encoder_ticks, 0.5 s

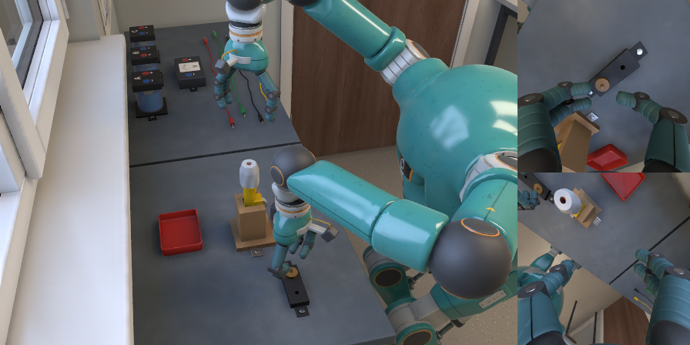R joints 161 47 -91 74 125 -102 102, 514 -34 253, 1 0 -100, 77 -64 1, 89, tips 0 -54 145, 12 53 147, -12 53 147. L joints 144 83 -99 118 -70 81 111, 464 211 52, -2 -2 -100, 65 76 -3, 31, tips 0 25 130, 12 -23 131, -12 -24 131. Torso joints 275. Base. Camera 598 830 779, -9 -77 -63, -99 13 -2
3874,2581,1012,2891,3470,889,3211,89,0,-54,145,12,53,147,-12,53,147,3686,2988,916,3390,1256,2972,3311,31,0,25,130,12,-23,131,-12,-24,131,275,0,0,2048

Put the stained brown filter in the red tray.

3877,2735,1009,2998,3461,861,3171,90,0,-54,145,12,53,147,-12,53,147,3651,2975,899,3404,1219,2925,3328,31,0,25,130,12,-23,131,-12,-24,131,275,0,0,2048
